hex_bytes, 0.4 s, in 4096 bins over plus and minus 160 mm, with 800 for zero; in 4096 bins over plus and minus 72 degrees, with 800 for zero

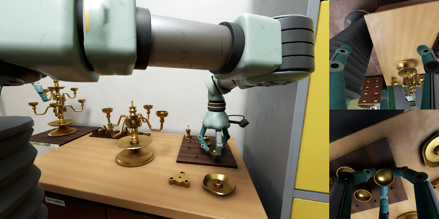R 178 252 536, 0 100 0, -90 0 -43, 37, tips 0 -27 146, 23 13 146, -22 13 146. L -482 46 550, 28 95 -13, -7 15 99, 142, tips 0 82 147, 71 -41 147, -71 -41 147. Base. Camera 1198, 0 18 98, 100 2 0

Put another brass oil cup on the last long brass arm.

7819C950A7FF800807D878007E480A8158108117F4805806800800800800800800000800800800800800800800800800800800800
